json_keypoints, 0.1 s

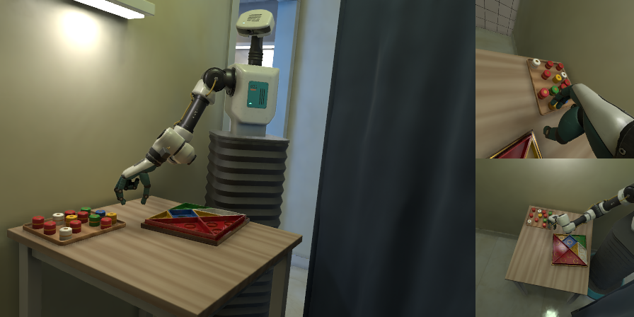R 365 -479 891, 0 0 -100, 0 -100 0, 45, tips 15 17 125, 24 77 126, 6 77 126, -9 40 66, -21 39 60. Base. Camera 1512 -455 1206, -96 26 -14, 25 96 9
{"arm": {"points": [365.1, -478.9, 1010.8, 365.0, -446.2, 890.8, 365.0, -511.4, 890.8], "thumb": [14.9, 16.6, 124.6], "index": [23.6, 76.7, 125.9], "middle": [5.9, 76.7, 125.6], "ring": [-9.4, 39.6, 66.0], "little": [-21.3, 38.7, 59.5]}, "base": [0.0, 0.0, 0.000]}

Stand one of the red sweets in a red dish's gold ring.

{"arm": {"points": [363.0, -508.5, 1011.2, 367.9, -476.5, 891.1, 357.3, -540.6, 891.2], "thumb": [15.0, 17.4, 124.5], "index": [23.5, 76.7, 125.9], "middle": [5.9, 76.8, 125.5], "ring": [-9.5, 40.1, 65.5], "little": [-21.1, 38.8, 59.6]}, "base": [0.0, -0.1, 0.000]}
